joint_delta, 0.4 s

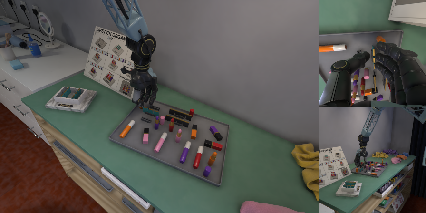R joints 3 52 -9 99 17 25 -21, 759 -108 83, 9 0 -100, 100 -3 9, 12, tips 0 -19 176, 30 17 178, 0 17 178, -30 16 178. Torso joints 642. Camera 224 -422 581, 70 30 -65, 45 -89 8

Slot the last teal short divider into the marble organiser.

R548521524472479499438500t500500500i500501500m500500500r500500500
